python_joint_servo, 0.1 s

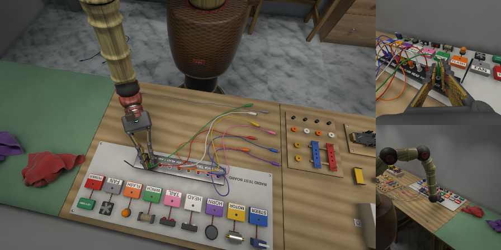R joints 26 49 29 94 124 60 8, 708 -101 67, 81 42 -42, 46 -89 0, 11. Torso joints 285. Base. Camera 817 70 680, -41 -9 -91, -18 98 -1
arm.servo_j([0.446, 0.855, 0.502, 1.636, 2.156, 1.054, 0.137])
arm.gripper.move(0.011)
torso.move(0.285)
base.move(0.000, 0.000, 0.000)

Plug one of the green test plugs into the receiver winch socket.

arm.servo_j([0.449, 0.865, 0.505, 1.630, 2.157, 1.053, 0.132])
arm.gripper.move(0.000)
